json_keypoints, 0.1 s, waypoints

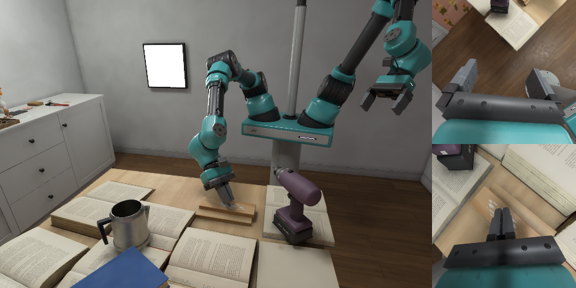R 832 -34 91, 36 62 -70, 86 -50 0, 2. L 523 355 343, 57 -36 -74, -66 -74 -15, 94. Camera 1442 226 572, -82 -40 -40, -43 90 -2
{"right": {"points": [789.0, -108.3, 174.7, 822.8, -28.8, 90.7, 841.8, -39.9, 90.7]}, "left": {"points": [454.6, 398.0, 431.9, 484.9, 312.9, 334.5, 560.1, 397.0, 351.2]}}

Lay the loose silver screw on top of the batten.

{"right": {"points": [788.0, -107.8, 172.4, 822.5, -28.8, 88.3, 840.2, -39.1, 88.4]}}
